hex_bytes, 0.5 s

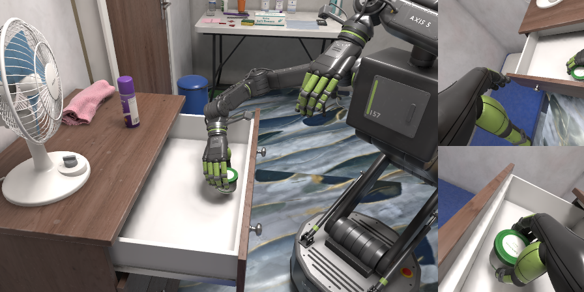R 24 668 778, 21 94 -28, -21 -24 -95, 59, tips 15 9 124, 21 87 125, 4 81 125, -12 79 122, -28 81 109. L 229 352 688, 0 100 0, 80 0 60, 96, tips 15 12 123, 21 -106 124, 4 -106 125, -13 -107 122, -28 -104 102. Camera 1445, 0 57 82, 100 0 0

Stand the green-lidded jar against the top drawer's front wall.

80A7BE8E67FD7FF7F2894800800800800800800800800800800800800800800800800800800800800800000800800800800800800800800800800800800800800800
